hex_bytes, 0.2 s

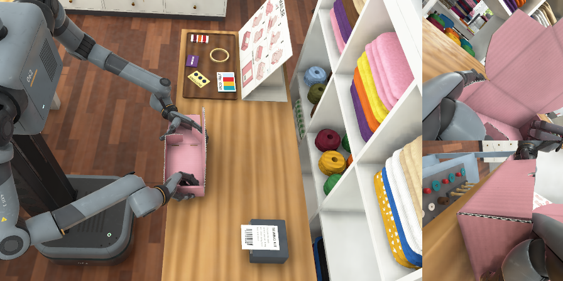R -10 1144 543, 77 64 0, 0 0 100, 5, tips 17 34 123, 24 55 124, 6 56 124, -13 56 121. L -43 1129 737, 0 10 -99, -100 1 1, 96, tips 17 35 108, 31 -126 110, 6 -126 112, -20 -123 111. Base. Camera 1991, 4 83 55, 100 -5 0

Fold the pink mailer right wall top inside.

800800800800800800FFF7FF80C8028007F07FA8007F07F58007F37FD8C580173D80A76380600080081B7EC8007D07D78007D97D97FA7BB7CA8008007FD
